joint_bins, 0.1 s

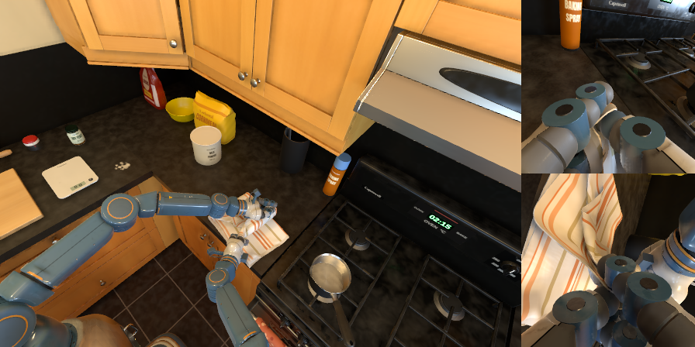R joints 30 72 47 109 6 -42 -80, 617 10 1015, 82 41 -39, 32 24 92, 0, tips 0 4 110, 24 0 115, -22 -8 110. L joints 18 82 46 57 -159 -3 -170, 784 7 1036, 76 -55 -33, -49 -83 27, 0, tips 0 -1 113, 22 -5 118, -22 -4 117. Torso joints 275. Camera 296 -293 1870, 53 41 -74, 67 -74 8

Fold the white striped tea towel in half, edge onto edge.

123 124 130 127 129 131 128 0 128 128 128 128 128 128 128 128 128 129 120 122 128 131 120 133 0 128 128 128 128 128 128 128 128 128 128
